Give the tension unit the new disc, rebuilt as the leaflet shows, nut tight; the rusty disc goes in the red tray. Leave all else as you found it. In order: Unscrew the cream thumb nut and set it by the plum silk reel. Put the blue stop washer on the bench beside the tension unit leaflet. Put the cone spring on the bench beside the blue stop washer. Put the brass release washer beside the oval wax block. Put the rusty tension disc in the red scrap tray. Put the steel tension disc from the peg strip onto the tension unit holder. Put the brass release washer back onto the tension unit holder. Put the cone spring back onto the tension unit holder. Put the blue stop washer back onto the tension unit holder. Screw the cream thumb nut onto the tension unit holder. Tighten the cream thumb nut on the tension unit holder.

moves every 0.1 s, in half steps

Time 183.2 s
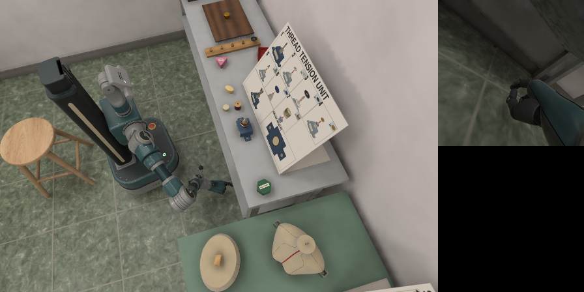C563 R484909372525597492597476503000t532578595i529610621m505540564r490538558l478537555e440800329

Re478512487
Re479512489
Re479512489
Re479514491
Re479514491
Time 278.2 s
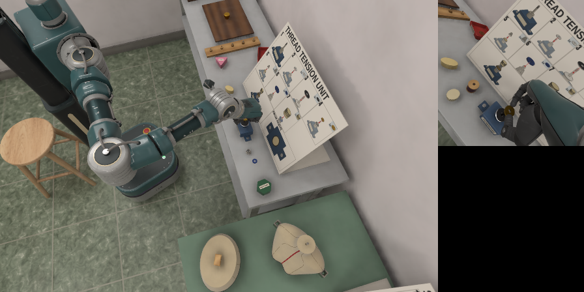C563 R512702371500600500585500553008t518530607i518562608m507545563r490542556l478541551e424647311

R496524501
R496528501
R498526500t499505497r500501499
R498520500
R498512500
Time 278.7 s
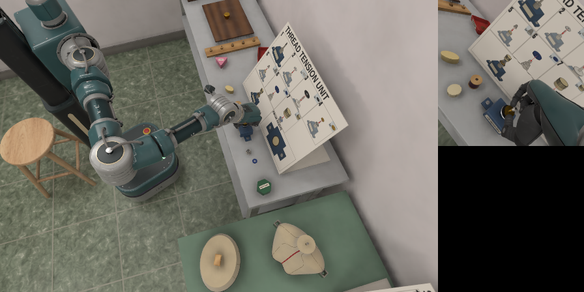C563 R511708371500600500585500553008t518530607i518562608m507545563r490542556l478541551e425646311

hold
hold
Rt500504498i501494498
R497500503500502500500t500501499i500498499
Rt500499500i500501500
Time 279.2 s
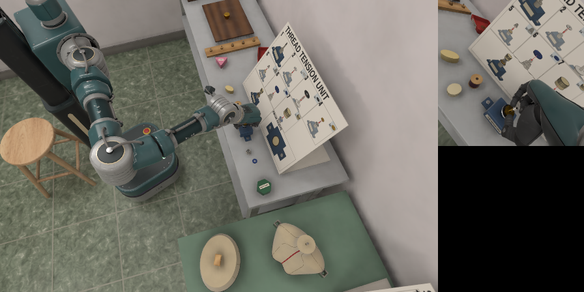C563 R512709371500600500585500553008t518530607i518562608m507545563r490543556l478541551e425646312

R498498500498498500500t500498500
R498484500t500497500i500502500
R499468502t500497500i500504500m500500501r500500501
R499450502t499492501i499509499m500499505r500499502l501498503
R498440500t499494500m500500506r500498506l501498505e497510497
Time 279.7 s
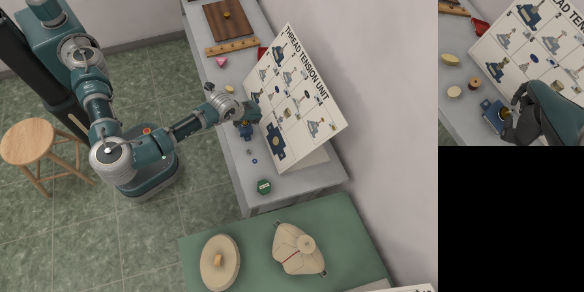C563 R512704371500600499584500554016t517525607i518567608m507544565r490542557l478541552e425646311

R498448500m500500506r500499504l500499504e496508499
R496464501t500500499i499501500m500500506r500499506l500500502
R496482501r500499505l500500502
Rm499500503
Rr500500502
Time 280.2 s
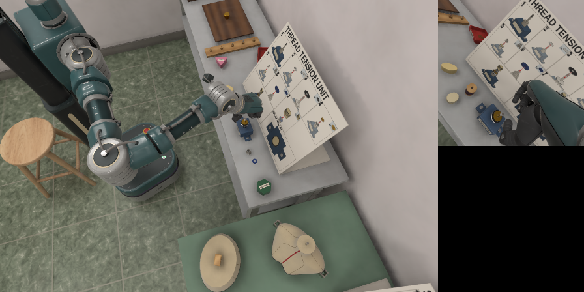C563 R511695371500600500584500554021t517522606i517572607m506544573r490540565l478539557e424647311

Rm500500501l500500502
Ri500500501
Rt500498504i499504506
Rt501490513i498514514
Rt501478517i498526516l501500500
Rt501471512i500527509l501500501
Rt500477504
